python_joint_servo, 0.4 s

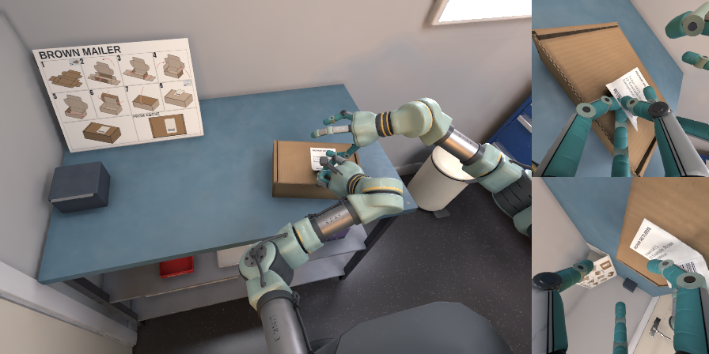R joints 75 28 -64 78 -114 61 48, 691 -34 951, 46 67 -59, -88 45 -17, 86, tips 0 -51 147, 44 25 147, -44 25 146. L joints 60 3 -64 100 56 -132 -81, 612 -21 896, 78 8 -62, 62 -25 74, 0, tips 0 9 147, 5 -3 146, -6 -2 145. Torso joints 281. Base. Camera 174 285 1544, 56 -17 -81, -23 -97 4
right.servo_j([1.302, 0.483, -1.112, 1.368, -1.984, 1.067, 0.845])
right.gripper.move(0.086)
right.move_thumb(0.000, -0.051, 0.147)
right.move_index(0.044, 0.025, 0.147)
right.move_middle(-0.044, 0.025, 0.146)
left.servo_j([1.054, 0.059, -1.113, 1.744, 0.977, -2.309, -1.416])
left.gripper.move(0.000)
left.move_thumb(0.000, 0.009, 0.147)
left.move_index(0.005, -0.003, 0.146)
left.move_middle(-0.006, -0.002, 0.145)
torso.move(0.281)
base.move(0.000, 0.000, 0.000)

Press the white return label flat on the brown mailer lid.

right.servo_j([1.269, 0.463, -1.118, 1.358, -2.004, 1.031, 0.857])
right.move_thumb(0.000, -0.052, 0.147)
right.move_middle(-0.044, 0.026, 0.146)
left.servo_j([1.060, 0.046, -1.092, 1.717, 1.028, -2.336, -1.425])
left.move_thumb(0.000, 0.000, 0.142)
left.move_index(-0.005, 0.002, 0.139)
left.move_middle(0.004, 0.002, 0.139)
